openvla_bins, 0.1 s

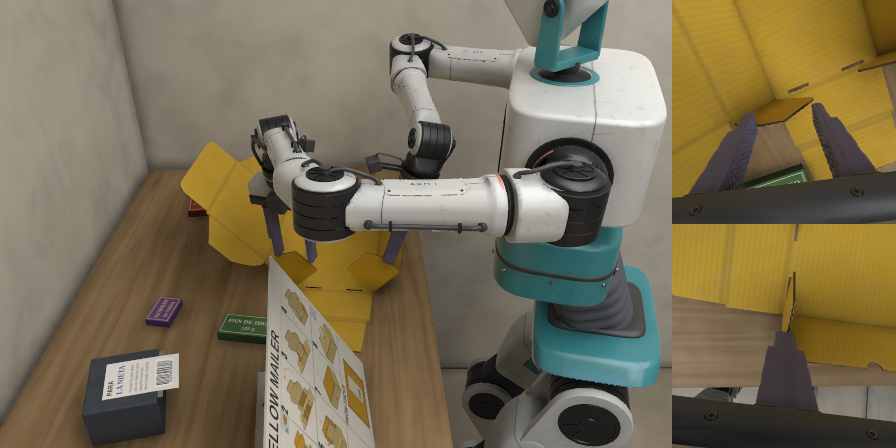R 105 62 1215, -21 78 58, 15 -56 81, 0. L -80 54 1230, 9 80 60, 93 16 -34, 60. Base. Camera 804, -3 -84 -54

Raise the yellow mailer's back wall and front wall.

121 128 129 128 128 128 0 134 127 129 126 121 120 119 128 128 128
